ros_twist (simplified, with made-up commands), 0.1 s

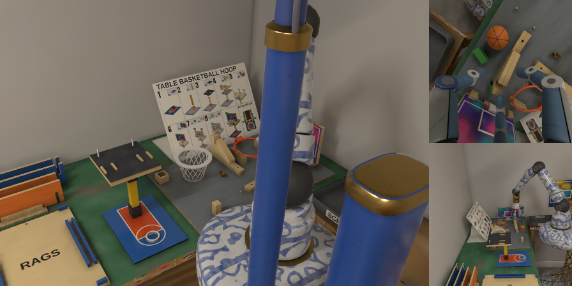R 403 -273 943, -1 1 -100, 98 19 -1, 62, tips 0 -39 147, 34 19 147, -34 19 147. Base. Camera -432 491 1657, 72 -45 -53, -53 -85 1

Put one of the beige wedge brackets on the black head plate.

twist: {linear: {x: 0.000, y: 0.000, z: 0.000}, angular: {x: 0.00, y: 0.00, z: 0.00}}
gripper: {position: 0.062}
thumb: {thumb_x: 0.000, thumb_y: 0.000, thumb_z: 0.000}
index: {index_x: 0.000, index_y: 0.000, index_z: 0.000}
middle: {middle_x: 0.000, middle_y: 0.000, middle_z: 0.000}
cmd_vel: {linear: {x: 0.080, y: -0.008}, angular: {z: -0.01}}
